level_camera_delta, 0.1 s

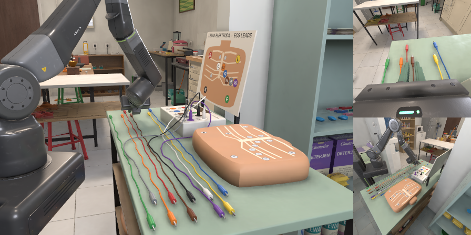R -186 298 1219, -25 50 83, 96 0 29, 14. Camera 342, 0 26 96, 100 0 0

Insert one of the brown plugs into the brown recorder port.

R498502505500500500500
